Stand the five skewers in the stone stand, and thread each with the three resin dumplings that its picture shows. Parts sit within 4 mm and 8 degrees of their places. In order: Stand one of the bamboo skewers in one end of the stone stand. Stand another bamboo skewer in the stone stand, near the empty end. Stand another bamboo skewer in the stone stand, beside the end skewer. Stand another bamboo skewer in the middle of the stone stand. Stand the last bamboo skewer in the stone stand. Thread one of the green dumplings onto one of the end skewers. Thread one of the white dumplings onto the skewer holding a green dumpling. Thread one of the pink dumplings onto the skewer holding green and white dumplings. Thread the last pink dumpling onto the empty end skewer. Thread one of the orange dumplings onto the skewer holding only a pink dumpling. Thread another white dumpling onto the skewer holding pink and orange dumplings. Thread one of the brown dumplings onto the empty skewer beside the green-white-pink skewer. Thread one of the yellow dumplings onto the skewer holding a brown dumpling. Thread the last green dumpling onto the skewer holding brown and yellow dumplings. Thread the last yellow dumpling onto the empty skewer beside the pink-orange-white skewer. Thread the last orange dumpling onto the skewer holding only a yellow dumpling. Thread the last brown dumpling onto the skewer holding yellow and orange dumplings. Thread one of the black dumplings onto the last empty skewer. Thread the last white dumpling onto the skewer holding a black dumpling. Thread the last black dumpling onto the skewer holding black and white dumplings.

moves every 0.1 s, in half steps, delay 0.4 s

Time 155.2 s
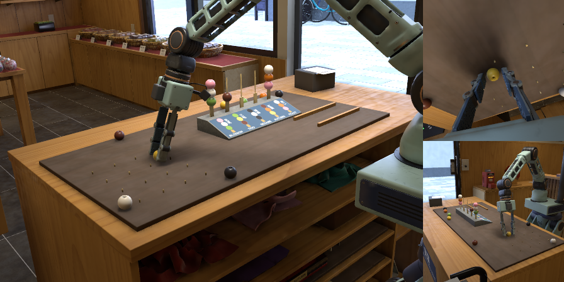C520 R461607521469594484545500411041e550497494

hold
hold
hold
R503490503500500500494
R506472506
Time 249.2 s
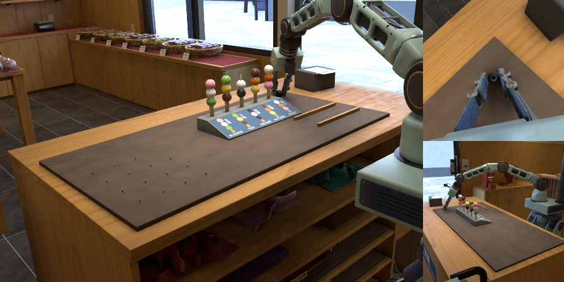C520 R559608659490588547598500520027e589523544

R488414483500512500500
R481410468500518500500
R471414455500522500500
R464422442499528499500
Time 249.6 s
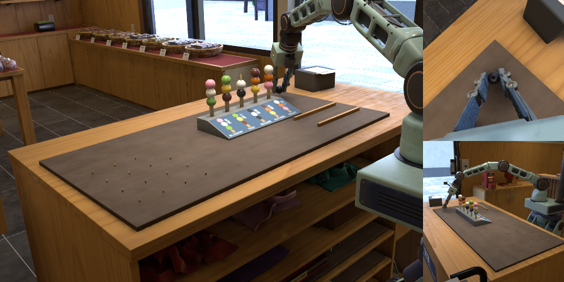C520 R559602659491588548598500519027e589522543

R458434434499532499500
R455444428499536499500
R451444424499538499500
R450450426499538499500
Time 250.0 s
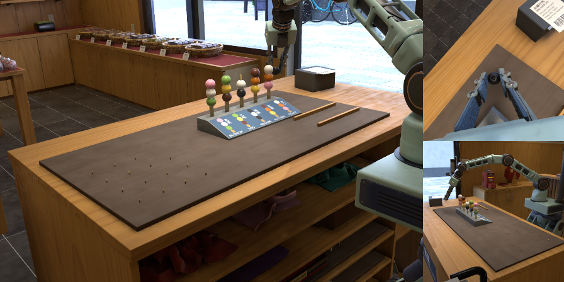C520 R554582651497587549600500504027e584510535

R450454423500540500500
R447460420500544500500
R444468417499544499500
R442484416499544499500
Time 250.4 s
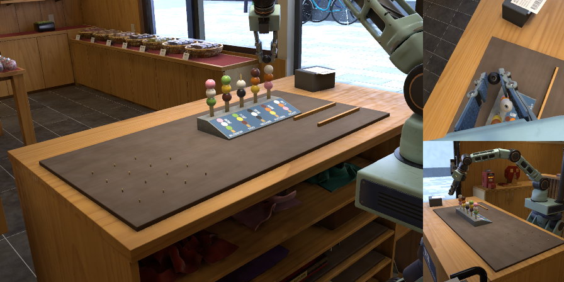C520 R543569635511587547598500478027e573501523

R442494416499542499500
R448510421499536499500
R455524434497530500500
R470528454499522501500
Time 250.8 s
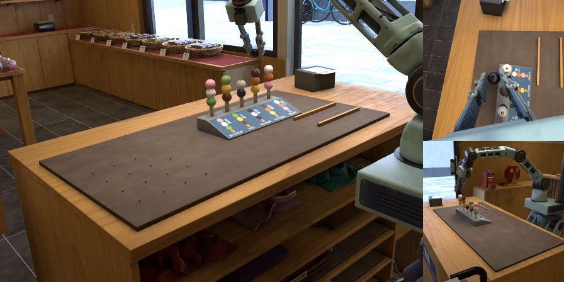C520 R530561615527587541583500444027e560501513

R483524475500512500500
R494516489
R497506497499502501500
hold
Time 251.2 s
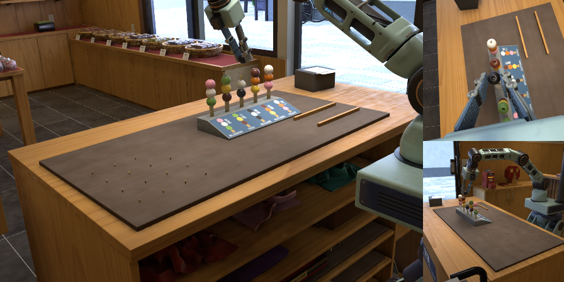C520 R521564602535587534569500428027e553505510

hold
R500508500
R501514499
R501516499
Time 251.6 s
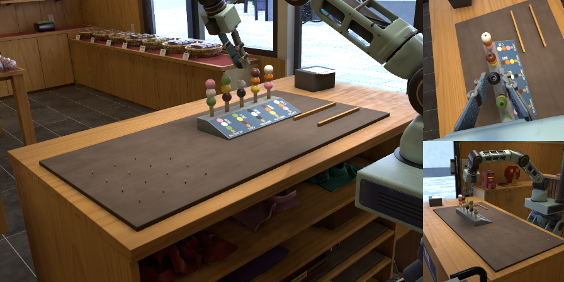C520 R520566599536588532566500425027e551507509

R500516500
R500518500
R500520500
R500520500e503500503
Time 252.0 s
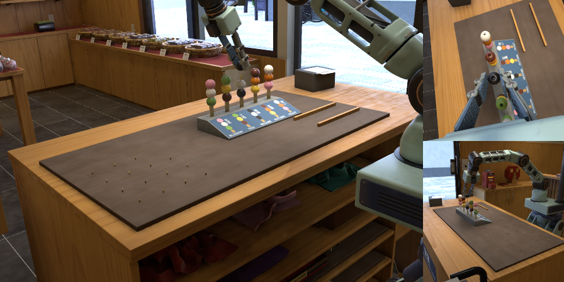C520 R520568599536588532566500425027e551506509

R500520500e503500503
R501516501e500502500
R500512500e499502501
R499508499
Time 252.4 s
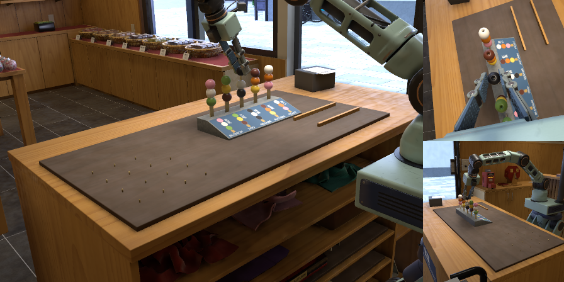C520 R520572599536588532566500425027e550506508

R500504500
hold
hold
R500500500500500500514
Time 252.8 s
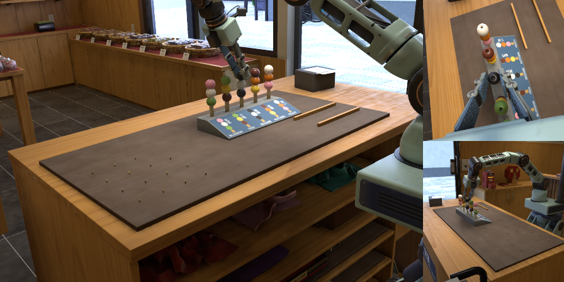C520 R520576599536588532566500425027e551507509

hold
hold
hold
hold
hold
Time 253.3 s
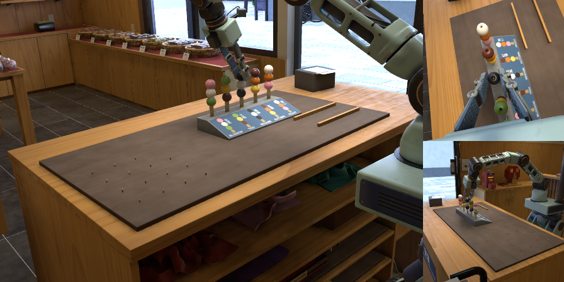C520 R520576599536588532566500425027e551507509

R500492500
R500476500
R503458494
R508446483
R519442463
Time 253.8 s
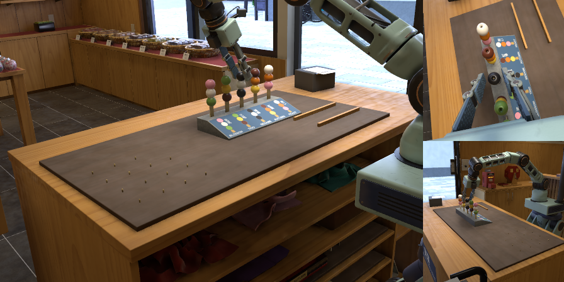C520 R520576599536588532566500425041e551507509

R533450440
R547460432
R560472433
R564482437
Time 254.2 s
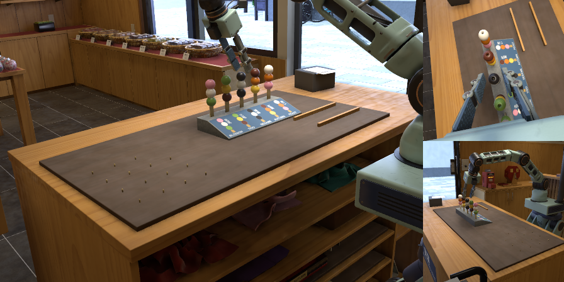C520 R521568598536588532566500425041e552504507

R560488438
R552494447
R535498461
R517498480
